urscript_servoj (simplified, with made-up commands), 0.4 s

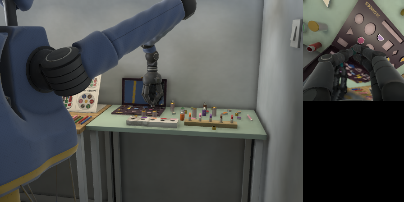R joints 117 21 -125 94 -64 24 19, 830 -102 51, 0 0 -100, -78 63 0, 0, tips 0 -12 176, 15 7 178, -15 11 178. Torso joints 487. Base. Camera -599 -966 459, 83 51 -24, 52 -86 -1
servoj([2.0492, 0.3702, -2.1799, 1.6324, -1.1200, 0.4126, 0.3331])
rq_move(255)
set_thumb([0.000, -0.012, 0.176])
set_index([0.015, 0.007, 0.178])
set_middle([-0.015, 0.011, 0.178])
set_torso([0.487])
set_base([0.000, 0.000, 0.0000])

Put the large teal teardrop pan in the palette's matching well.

servoj([2.0462, 0.3681, -2.1816, 1.6324, -1.1156, 0.4092, 0.3226])
set_thumb([0.000, -0.008, 0.175])
set_index([0.015, 0.004, 0.176])
set_middle([-0.015, 0.007, 0.176])
set_base([0.000, 0.000, 0.0001])
